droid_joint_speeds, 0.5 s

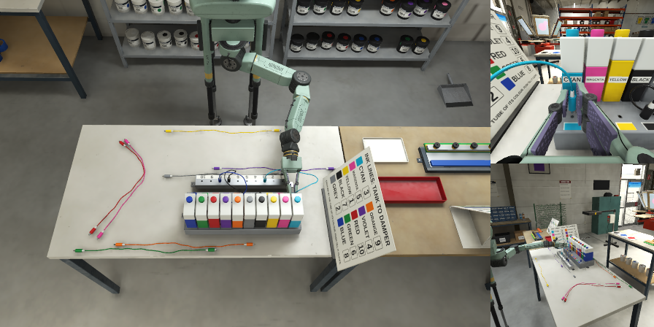R joints -72 83 85 93 -36 -25 132, 958 237 110, 98 -2 -20, -2 -100 0, 12. Torso joints 611. Base. Camera 1596 -20 1434, -51 4 -86, 3 100 3

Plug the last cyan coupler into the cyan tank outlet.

[-0.04, -0.07, 0.02, 0.04, 0.06, 0.01, -0.01, 1.00, 0.000, 0.000, 0.000, 0.000]
